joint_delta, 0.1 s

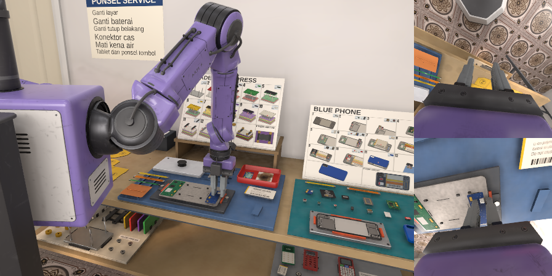R joints 151 32 -21 121 135 28 10, 372 -422 44, 0 1 -100, -29 -96 -1, 19. L joints 113 37 70 132 75 88 -115, 327 73 141, 0 0 -100, 0 100 0, 40. Torso joints 773. Camera -515 -399 527, 95 2 -32, 2 -100 1

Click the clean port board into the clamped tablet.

R498500501499500499501505 L500499500499500500499500
